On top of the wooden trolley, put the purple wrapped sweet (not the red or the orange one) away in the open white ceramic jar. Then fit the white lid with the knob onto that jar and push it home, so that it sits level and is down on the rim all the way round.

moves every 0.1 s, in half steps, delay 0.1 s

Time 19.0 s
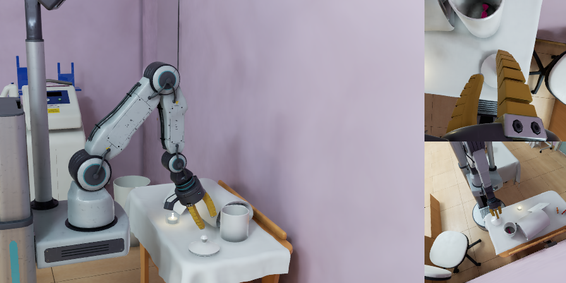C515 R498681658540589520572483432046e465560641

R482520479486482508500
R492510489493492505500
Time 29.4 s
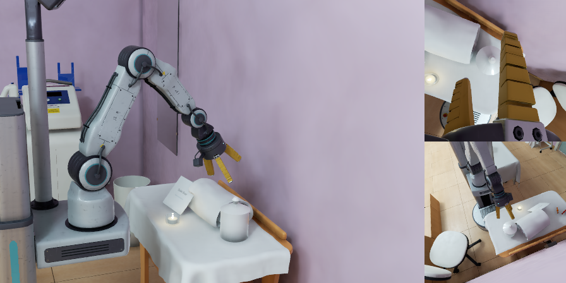C515 R517644679547583529584468456091e448548636

done
